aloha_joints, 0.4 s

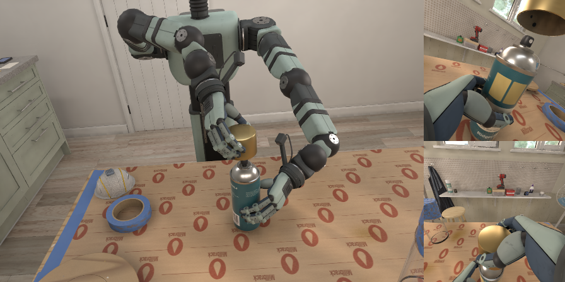R joints 117 -4 61 57 39 3 22, 696 103 239, 29 66 -69, 91 -41 0, 55, tips 13 6 105, 17 72 105, 3 76 105, -11 75 102. L joints 78 15 22 21 -57 -18 40, 695 95 71, -4 -95 -31, -100 4 -1, 57, tips 13 -5 104, 17 -74 105, 4 -75 105, -11 -76 102. Torso joints 778. Camera 1225 69 579, -84 -5 -54, 0 100 -9
[1.369, 0.266, 0.391, 0.358, -0.994, -0.306, 0.697, 0.71, 0.013, -0.005, 0.104, 0.017, -0.074, 0.105, 0.004, -0.075, 0.105, -0.011, -0.076, 0.102, 2.038, -0.077, 1.073, 0.991, 0.677, 0.057, 0.387, 0.68, 0.013, 0.006, 0.105, 0.017, 0.072, 0.105, 0.003, 0.076, 0.105, -0.011, 0.075, 0.102, 0.778]

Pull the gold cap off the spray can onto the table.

[1.631, 0.247, 0.114, 0.863, -0.938, 0.120, 0.638, 0.53, 0.015, -0.039, 0.098, 0.017, -0.054, 0.103, 0.003, -0.064, 0.104, -0.010, -0.070, 0.102, 2.084, 0.052, 1.075, 1.157, 0.668, 0.094, 0.392, 0.50, 0.013, 0.040, 0.097, 0.017, 0.054, 0.103, 0.003, 0.064, 0.104, -0.009, 0.069, 0.102, 0.778]
